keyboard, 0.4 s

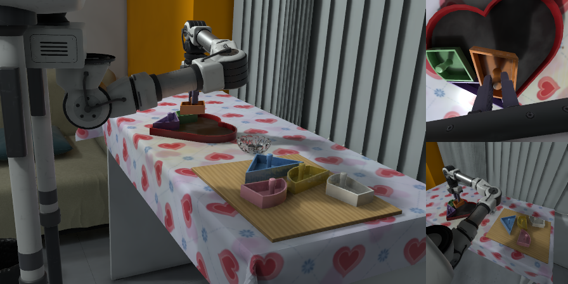R -51 344 1511, 0 100 0, 45 0 -90, 14. Base. Camera 456, 1 31 95, 100 -4 0

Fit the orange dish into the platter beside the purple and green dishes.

> a8 f19 w26 q9 x7
